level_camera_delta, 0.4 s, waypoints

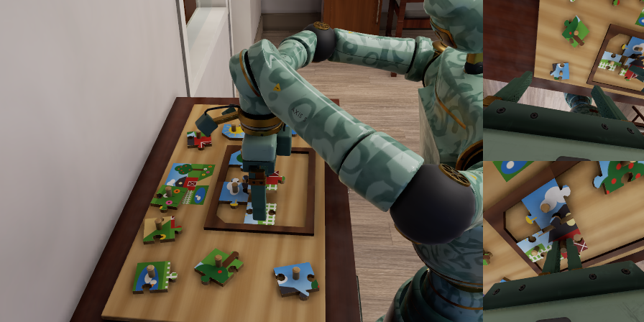R 18 660 900, 1 100 0, 38 -1 92, 13. L 13 504 645, 0 100 0, 14 0 99, 110. Base. Camera 1655, -3 57 82, 100 5 0

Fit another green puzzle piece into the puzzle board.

R500521500500501500487 L500500501 B500500500
